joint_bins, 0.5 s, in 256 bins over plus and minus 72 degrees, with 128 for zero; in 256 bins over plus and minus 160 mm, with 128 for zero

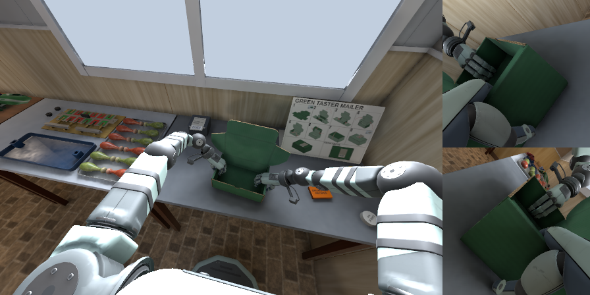R joints 100 23 20 85 -24 -20 -91, 500 -104 18, 3 15 -99, 17 97 15, 38, tips 12 14 105, 18 65 105, 3 65 105, -10 65 102. L joints 84 6 -6 35 -70 -41 -59, 532 113 22, -2 -7 -100, 26 96 -8, 7, tips 12 -24 104, 17 -44 106, 3 -43 105, -11 -40 103. Torso joints 765. Base. Camera 133 17 695, 64 13 -76, 21 -98 0

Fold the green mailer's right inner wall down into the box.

150 132 125 144 132 125 133 141 129 131 128 128 128 128 128 128 128 128 128 128 152 131 124 165 128 144 125 72 128 135 128 128 118 128 128 118 128 128 118 128 129 128 128 128
